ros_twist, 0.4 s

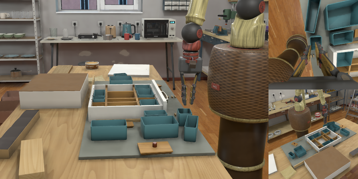R 440 133 119, 1 0 -100, 91 -40 1, 16. Base. Camera 1141 1201 509, -38 -89 -27, -92 39 0

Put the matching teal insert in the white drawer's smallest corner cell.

twist: {linear: {x: -0.018, y: 0.021, z: -0.024}, angular: {x: 0.00, y: 0.01, z: -0.01}}
gripper: {position: 0.016}
cmd_vel: {linear: {x: 0.000, y: 0.000}, angular: {z: 0.000}}
